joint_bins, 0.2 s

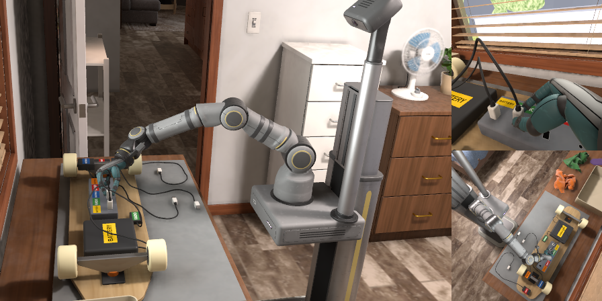R joints 10 54 -4 63 73 49 -41, 684 32 87, 4 72 -70, 100 -1 5, 5, tips 14 24 104, 14 46 106, 5 38 53. Torso joints 461. Base. Camera 768 1495 842, -27 -88 -38, -96 26 8

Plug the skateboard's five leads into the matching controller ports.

119 122 120 132 117 118 133 0 128 126 129 128 130 129 128 128 128 128 128 128 128
